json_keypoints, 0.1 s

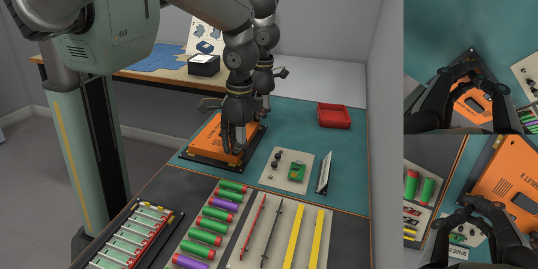R 476 -103 56, -1 2 -100, -56 83 2, 2, tips 0 -5 141, 23 -4 142, 0 15 147, -23 -4 141. L 476 94 56, -2 1 -100, 73 -68 -2, 2, tips 0 5 141, 23 5 142, 0 -15 147, -23 4 142. Base. Camera 668 -722 467, -36 79 -50, 91 41 -1
{"right": {"points": [477.2, -106.2, 175.8, 482.2, -112.8, 55.6, 469.7, -94.2, 56.1], "thumb": [0.0, -5.1, 141.0], "index": [23.0, -4.4, 141.5], "middle": [0.0, 15.0, 147.2], "ring": [-23.0, -4.0, 141.5]}, "left": {"points": [478.3, 92.7, 176.1, 484.6, 86.6, 55.9, 468.4, 101.6, 56.3], "thumb": [0.0, 4.5, 141.1], "index": [23.0, 5.5, 141.9], "middle": [0.0, -15.3, 146.8], "ring": [-23.0, 4.2, 141.8]}, "base": [0.0, 0.0, 0.000]}

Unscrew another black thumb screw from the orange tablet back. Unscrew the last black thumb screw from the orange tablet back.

{"right": {"points": [477.4, -103.4, 172.9, 483.9, -105.9, 52.7, 465.9, -97.1, 53.2], "thumb": [0.0, 7.6, 134.4], "index": [23.0, -3.8, 140.9], "middle": [0.0, 0.0, 141.7], "ring": [-23.0, -3.6, 141.8]}, "left": {"points": [477.8, 95.6, 172.9, 484.1, 94.0, 52.7, 464.6, 98.5, 53.2], "thumb": [0.0, -9.4, 134.0], "index": [23.0, 5.3, 141.8], "middle": [0.0, -0.3, 141.8], "ring": [-23.0, 4.6, 141.8]}}
